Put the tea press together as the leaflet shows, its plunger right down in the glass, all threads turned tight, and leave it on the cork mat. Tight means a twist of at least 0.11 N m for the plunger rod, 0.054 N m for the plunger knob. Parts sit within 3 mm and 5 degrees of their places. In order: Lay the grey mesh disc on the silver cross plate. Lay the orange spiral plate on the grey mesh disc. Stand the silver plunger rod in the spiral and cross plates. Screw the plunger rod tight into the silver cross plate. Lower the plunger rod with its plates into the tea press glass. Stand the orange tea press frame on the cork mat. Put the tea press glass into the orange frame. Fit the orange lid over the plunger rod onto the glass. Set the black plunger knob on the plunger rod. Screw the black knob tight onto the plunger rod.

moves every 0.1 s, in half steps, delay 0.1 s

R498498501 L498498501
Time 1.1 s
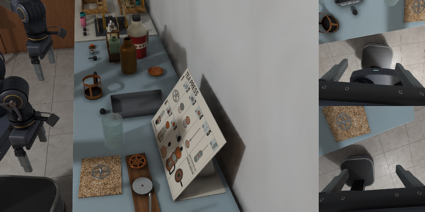C539 R409678405500600500495500400110e336600384 L396659493500600500495500400110e334593541

B504501500
B515503500
B530506500
B544509500
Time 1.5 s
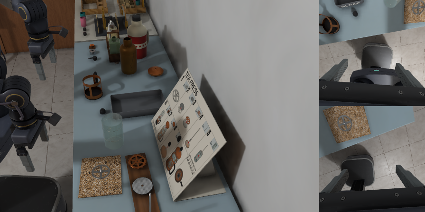C539 R412677405500600500495500400110e338600384 L399658493500600500495500400110e337593541

B553511500
B558512500
B558512499
B554511499
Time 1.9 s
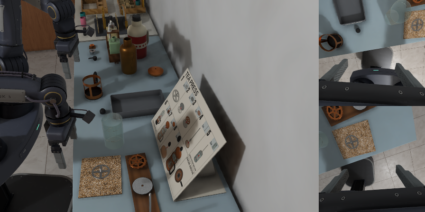C539 R435678409500600500495500400110e359600388 L422659497500600500495500400110e358593545

B544509500
B533507500
B517503500
hold
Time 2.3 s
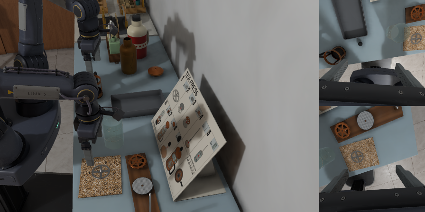C539 R453678412499600500495500400110e378600391 L440659499499600500495500400110e377593548

hold
hold
hold
hold
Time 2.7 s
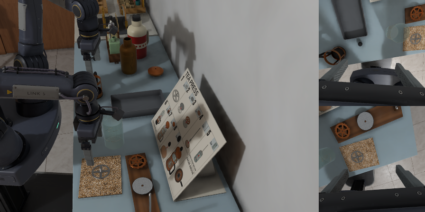C539 R452678411500600500495500400110e379600391 L439659499500600500495500400110e378593548

hold
hold
R506510500500508500479 L512498526
R517522501500518500500 L530500551
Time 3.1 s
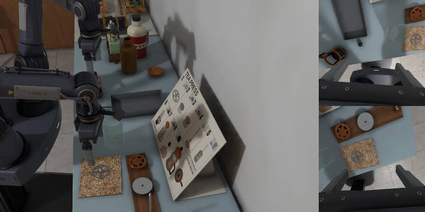C539 R453678411500600500494500400110e380600391 L440659499500600500495500400110e379593548

R528532502500528500500 L546500576
R532538503500534500500 L552500589
R536542502500536500500 L556498596
R536542502499536498500 L553498591
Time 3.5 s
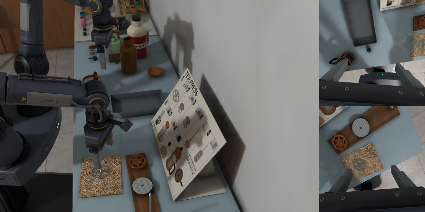C539 R459685411499600500473500404089e387603390 L450659516500600500495500400110e379594549

R536544502499536498500 L543500573
R535544500499538498500 L528500552
R535544500500538500500 L515498527
R536542502500538500500 L503498510
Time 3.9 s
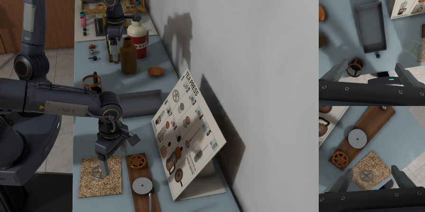C539 R467695411500600500448500414089e396607390 L459659529500600500495500400110e383594549

R536544502500536500500
R538544501499538498500
R537544499499538498500
R536542502499538498500
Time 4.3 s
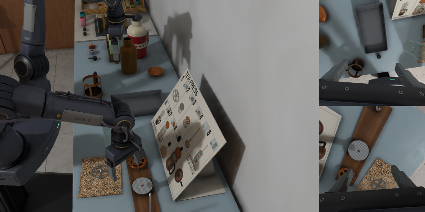C539 R475704411500600500427500431089e406612392 L459659530500600500495500400110e383594549

R536544502499536498500
R535544500500536500500e542536506
R535542500500536500500
R534538500499534498500
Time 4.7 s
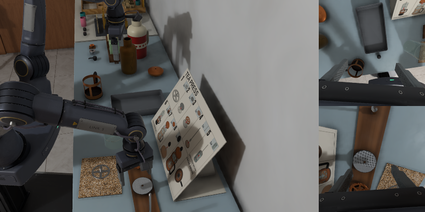C539 R483714411499600500412499453089e415618394 L459659530500600500495500400110e383594549

R526530503499526498500
R517522501500518500500
R508510500500510500500
hold
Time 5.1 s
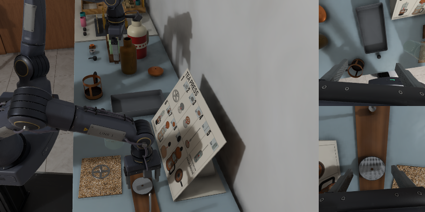C539 R488720411499600500405499469089e421624396 L459659530500600500495500400110e383594549

hold
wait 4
R496496499
hold
hold
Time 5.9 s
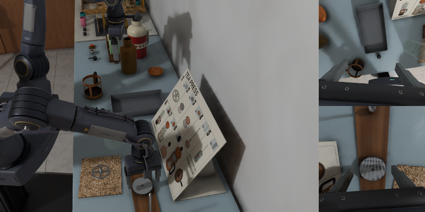C539 R488720411500600500405499470089e421624396 L459659530500600500495500400110e383594549

hold
R496514507
R494528514
R493534512
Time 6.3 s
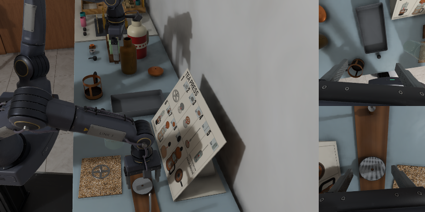C539 R488721412500600500405500470089e421624396 L459659530500600500495500400110e383594549

R497528505
R498516501
hold
R498498499501500498500
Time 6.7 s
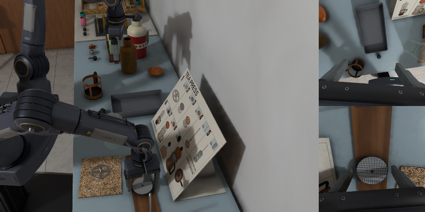C539 R488727413499600500405499470089e423626397 L459659530500600500495500400110e383594549

R498498501501500498497
R498498501
hold
R498498501500500500497
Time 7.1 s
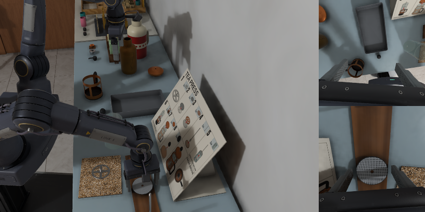C539 R487727413501600500405501470086e423626396 L459659530500600500495500400110e383594549

hold
R498498499500500500497
hold
R498498501500500500497
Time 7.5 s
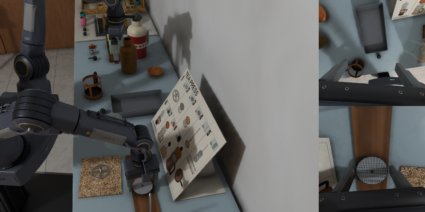C539 R487727413500600500405501470080e423626396 L459659530500600500495500400110e383594549

hold
R498500501500500500497
hold
R499498498500500500497
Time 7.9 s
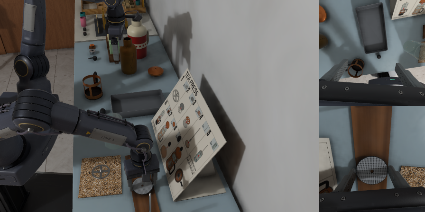C539 R487727413500600500405500470074e423626396 L459659530500600500495500400110e383594549

hold
R498498501
hold
hold
hold
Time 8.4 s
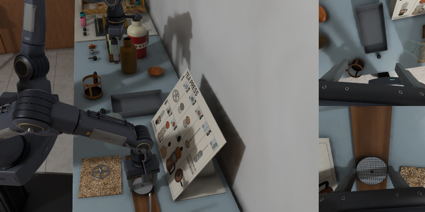C539 R487727413500600500405500470073e423626396 L459659530500600500495500400110e383594549

R498472501
R494446502500498500500
R480428510500494500500
R458430519500490500500
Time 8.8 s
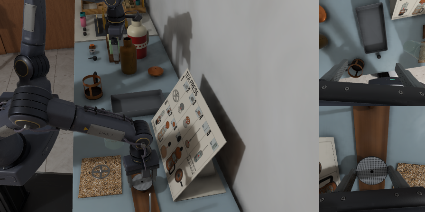C539 R487720414500600500405500469073e421623396 L459659530500600500495500400110e383594549

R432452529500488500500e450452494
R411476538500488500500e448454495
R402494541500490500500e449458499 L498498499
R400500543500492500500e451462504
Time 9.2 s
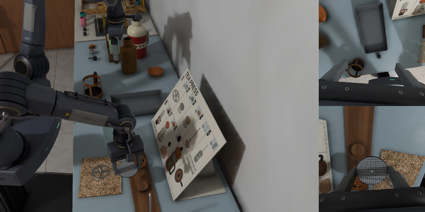C539 R472711420501600500408501461073e410613396 L459659530500600500495500400110e383594549

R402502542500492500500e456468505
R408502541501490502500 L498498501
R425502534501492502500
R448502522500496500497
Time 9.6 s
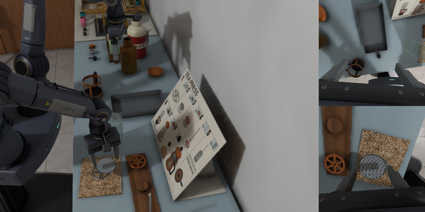C539 R453712429501600500411501455071e400605397 L459659530500600500495500400110e383594549

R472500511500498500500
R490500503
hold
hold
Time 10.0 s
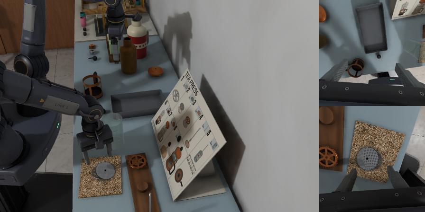C539 R448712432500600500411500454068e397603398 L459659530500600500495500400110e383594549

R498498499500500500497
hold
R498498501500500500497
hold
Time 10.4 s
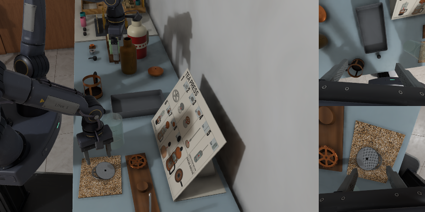C539 R448712431500600500411500454062e397603398 L459659530500600500495500400110e383594549

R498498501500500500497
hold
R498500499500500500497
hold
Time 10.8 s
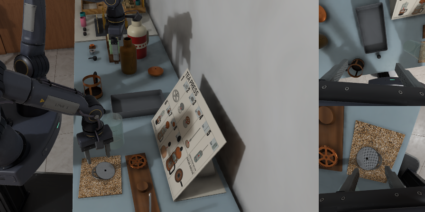C539 R448712432500600500411500454056e397603398 L459659530500600500495500400110e383594549

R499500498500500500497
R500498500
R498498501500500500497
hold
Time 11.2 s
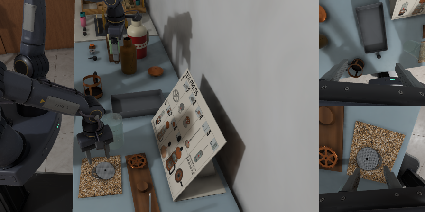C539 R448712431500600500411500454050e397604398 L459659530500600500495500400110e383594549

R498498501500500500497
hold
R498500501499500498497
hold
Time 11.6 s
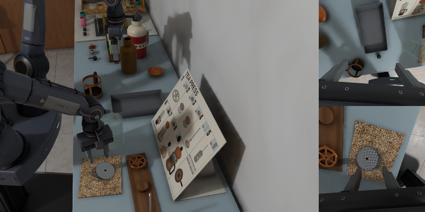C539 R448712431500600500411500454044e397604398 L459659530500600500495500400110e383594549

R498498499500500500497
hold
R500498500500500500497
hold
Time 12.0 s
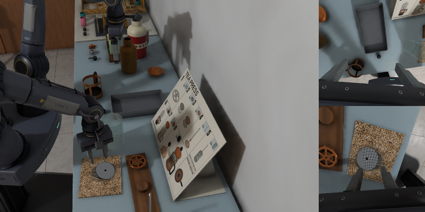C539 R448712431500600500411500454038e397603398 L459659530500600500495500400110e383594549

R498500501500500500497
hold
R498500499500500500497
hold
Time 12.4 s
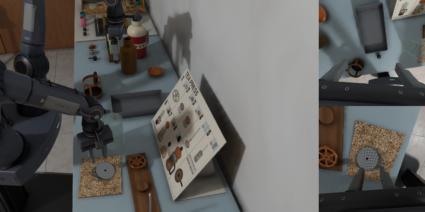C539 R448712432500600500411500454032e397604398 L459659530500600500495500400110e383594549

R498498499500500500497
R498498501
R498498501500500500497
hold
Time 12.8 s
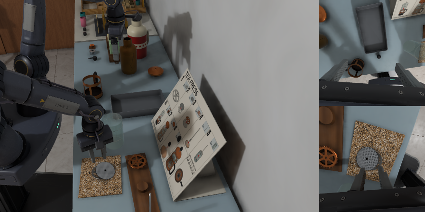C539 R448712431500600500411500454026e397603398 L459659530500600500495500400110e383594549

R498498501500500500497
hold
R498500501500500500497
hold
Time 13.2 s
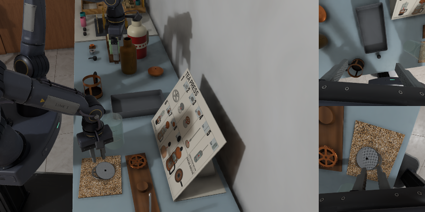C539 R448712432500600500411500454020e397604398 L459659530500600500495500400110e383594549

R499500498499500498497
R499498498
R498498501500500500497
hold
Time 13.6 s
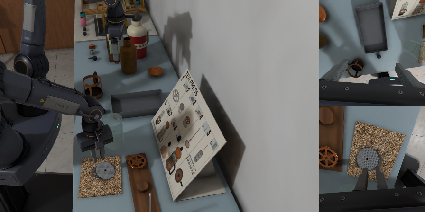C539 R448712431501600500411500454014e397603398 L459659530500600500495500400110e383594549

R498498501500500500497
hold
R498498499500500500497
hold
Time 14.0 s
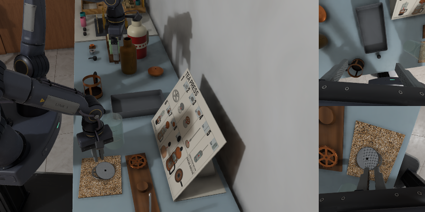C539 R448712431500600500411500454006e397603398 L459659530500600500495500400110e383594549

R500500500502498499540
R502504499503492503540
R504506499506482506540
R506510500509474510540
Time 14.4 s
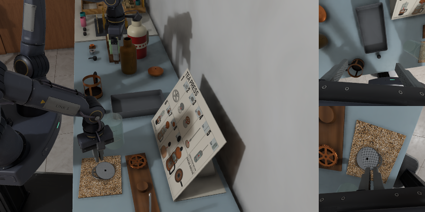C539 R448713431499600501413499450006e398604398 L459659530500600500495500400110e383594549

R508512500510470512540
R510512497510468514540
R510512497512466513540
R510512497512466513540
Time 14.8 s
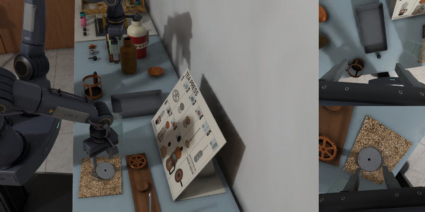C539 R450715431489599507426497433056e403609394 L459659530500600500495500400110e383594549

R510512497512466513500
R510512497510466514500
R508512498510466514500
R508512498510466514500
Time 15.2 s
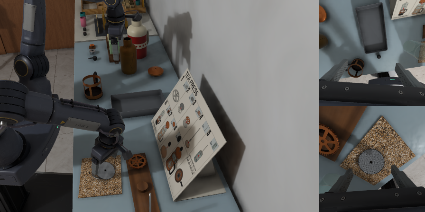C539 R453718430477597512446497416089e410615391 L459659530500600500495500400110e383594549

R507510496510470512500
R505508496509476510500
R503506497506484506500
R502502499503492503500
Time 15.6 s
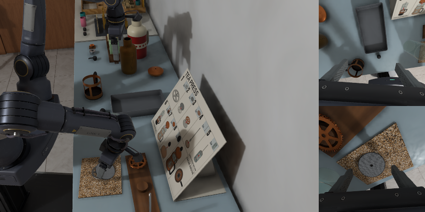C539 R454720430466593513464500407089e416622390 L459659530500600500495500400110e383594549

R500500500
hold
hold
R492514502e505510494
R487528506e508514493
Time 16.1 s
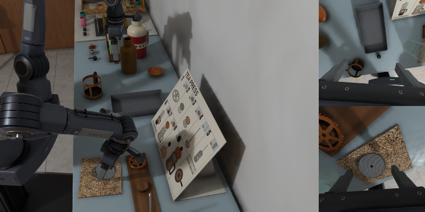C539 R455721429465593513466500406089e417624390 L459659530500600500495500400110e383594549

R485534505
R489528504499500498500
R490518503
hold
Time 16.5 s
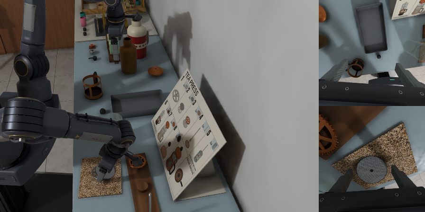C539 R452727430466593513466500406089e419626389 L459659530500600500495500400110e383594549

hold
R500498500500500500497
hold
hold
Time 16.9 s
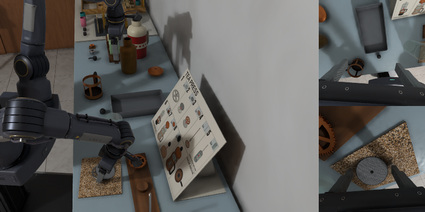C539 R452728431466593513466500406087e419626389 L459659530500600500495500400110e383594549

R498498501500500500497
hold
R498498499500500500497
hold
